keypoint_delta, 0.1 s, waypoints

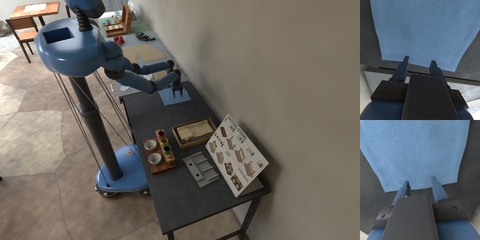R -59 1144 1548, 0 100 0, 94 0 33, 56. L -117 1144 1711, 0 100 0, -94 0 -33, 56. Base. Camera 2015, -2 68 73, 100 3 0

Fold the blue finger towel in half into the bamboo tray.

R499516500501501501501500501 L500516500 B500500500
